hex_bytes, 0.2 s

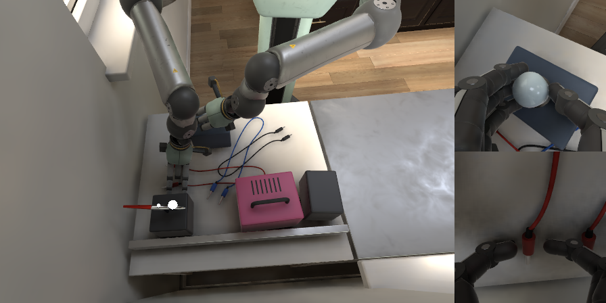R -208 703 326, -28 96 -6, 7 -4 -100, 27, tips 0 -23 129, 23 103 129, 0 21 130, -23 103 129. L -94 586 435, -50 77 39, 81 27 51, 31, tips 0 29 144, 23 -11 146, 0 -20 147, -23 -13 146. Base. Camera 1470, -5 88 47, 100 6 0

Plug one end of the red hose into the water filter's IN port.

815802832800800800C95800800800800800800800800800800800800800800800800800800DE7800800800800800800800800800800800800800800800
